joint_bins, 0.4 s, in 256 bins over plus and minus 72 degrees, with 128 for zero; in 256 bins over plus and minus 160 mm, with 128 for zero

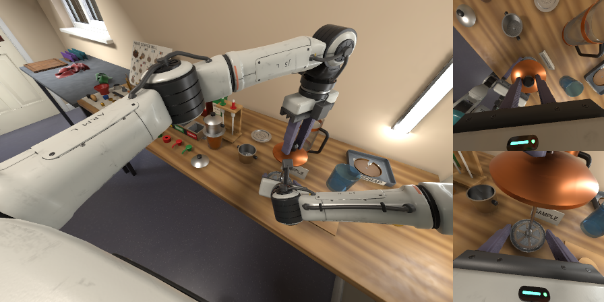R joints 86 11 -121 101 25 -71 -65, 553 -17 23, 76 5 -64, 6 -100 0, 95. L joints 94 -3 -82 50 -92 99 102, 552 -18 192, 0 0 -100, 76 -65 0, 39. Torso joints 374. Base. Camera 145 31 526, 66 27 -70, 37 -93 0

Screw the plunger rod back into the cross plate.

128 128 128 128 128 128 128 167 128 129 128 129 128 128 174 29 128 128 128 128
